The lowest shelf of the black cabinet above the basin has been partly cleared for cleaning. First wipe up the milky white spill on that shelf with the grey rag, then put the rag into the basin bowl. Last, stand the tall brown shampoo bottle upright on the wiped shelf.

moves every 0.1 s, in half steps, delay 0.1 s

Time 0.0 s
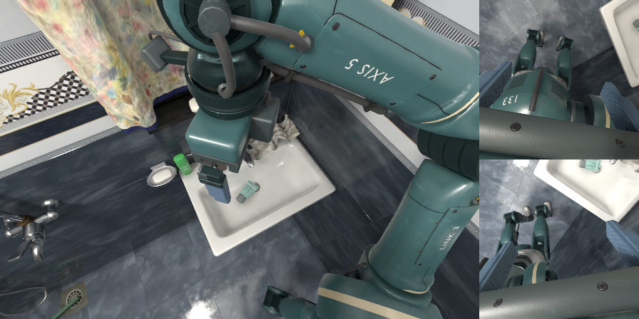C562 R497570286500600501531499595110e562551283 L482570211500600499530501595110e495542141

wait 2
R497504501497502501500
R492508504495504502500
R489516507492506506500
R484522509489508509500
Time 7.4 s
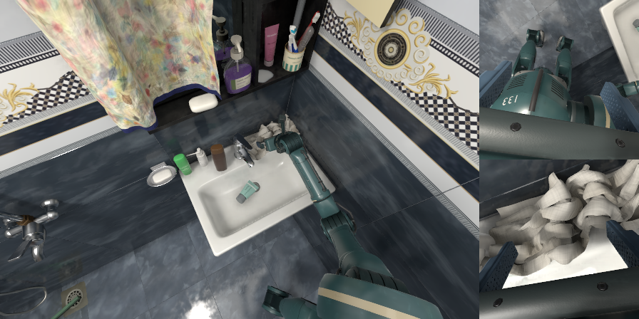C562 R525699380480578559594500533110e569676283 L482570211500600499530501595110e495541141

R500500500500500500500
hold
R499504502
R495520513
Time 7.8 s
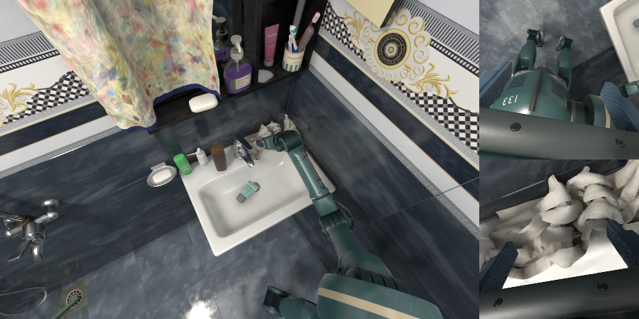C562 R525699380480579559594500533110e569676283 L482570211500600499530501595110e495541141

R490538524
R488546530
R488546530
R490544530
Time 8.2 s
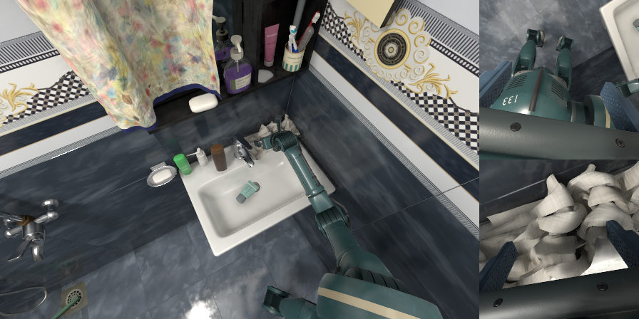C562 R522708386480579558594500533110e565675286 L482570211500600499530501595110e495542141

R491538526
R495524515
hold
hold
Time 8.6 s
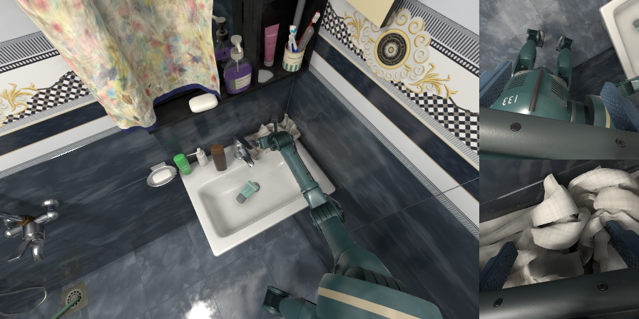C562 R521713390480579559594500533110e562674288 L482570211500600499530501595110e495541141

R500500500497500501490
R500500500497500501490
R500500500500500500490
R501500498500500500490
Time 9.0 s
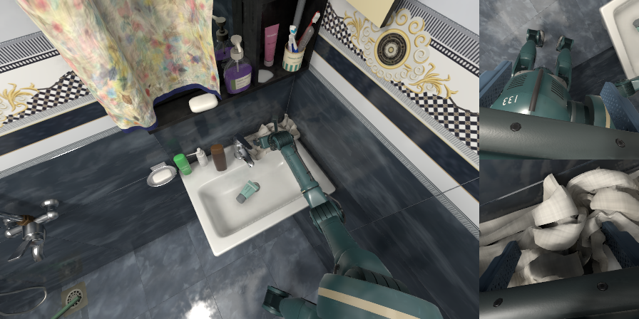C562 R521713390479579558594500533099e562673289 L482570211500600499530501595110e495542141

R500500500500500500490
R500500500500500500490
R500500500500500500490
R500500500500500500490
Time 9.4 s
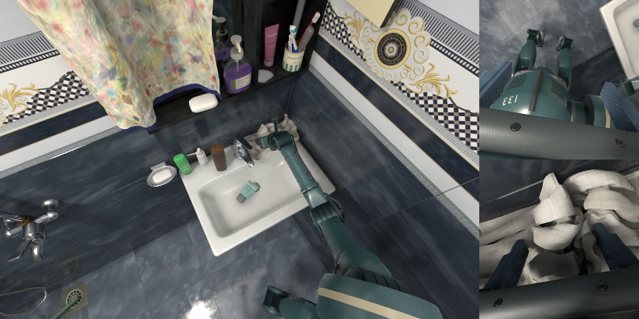C562 R521713390479579558594500533079e562673289 L482570211500600499530501595110e495542141

R500500500500500500490
R500500500500500500490
R500500500500500500490
R500500500500500500490
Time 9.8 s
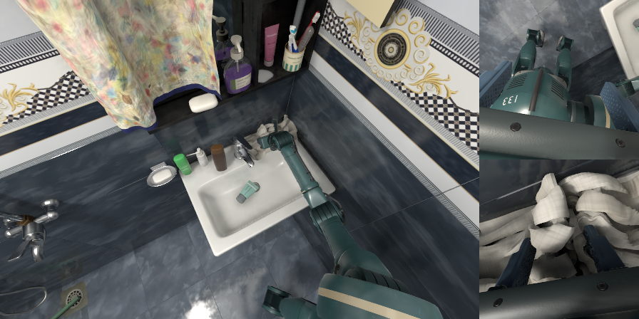C562 R521713390479579558594500533059e562673289 L482570211500600499530501595110e495542141

R500500500500500500490
R500500500500500500490
R500500500500500500490
R500500500500500500490
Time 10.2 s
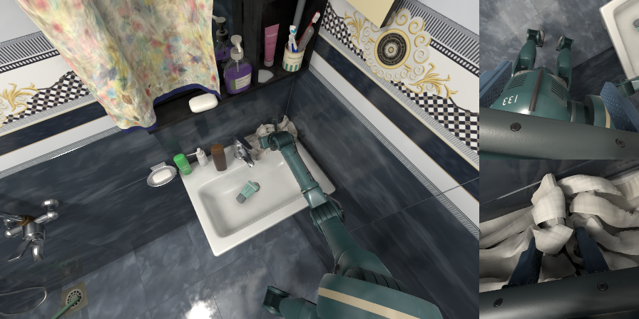C562 R521713390479579558594500533040e562673289 L482570211500600499530501595110e495542141

R500500500500500500490
R500500500500500500490
R500500500500500500490
R500500500500500500490
